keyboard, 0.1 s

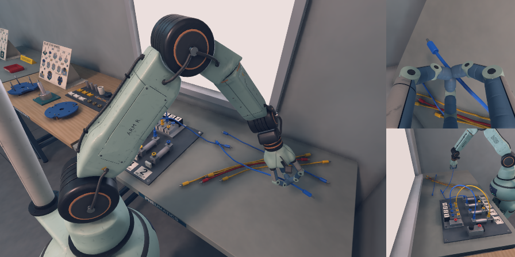R 323 565 444, 46 85 -26, -75 53 40, 0, tips 0 -5 135, 8 3 136, -7 4 136. Base. Camera 693, 0 60 80, 100 1 0

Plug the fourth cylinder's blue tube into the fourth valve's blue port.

> d11 f11 s11 e2
